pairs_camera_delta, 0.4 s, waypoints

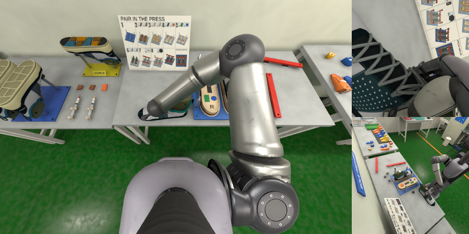R -48 -58 636, 29 35 89, -15 -90 40, 58, tips 15 5 105, 17 75 108, 3 75 105, -11 76 102. Base. Head 0 66. Camera 1440, 0 -41 -91

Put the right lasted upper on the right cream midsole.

position x=+0 y=-5 z=-14 rotation rx=+0.1 ry=+0.2 rz=+0.1 grip=-29 thumb thumb_x=-2 thumb_y=+28 thumb_z=-5 index index_x=+0 index_y=-16 index_z=-3 middle middle_x=+0 middle_y=-20 middle_z=-4 ring ring_x=+1 ring_y=-9 ring_z=+0 | base forward=+0 left=+0 turn_left=+0.0 | head pan=+0.1 tilt=-0.1
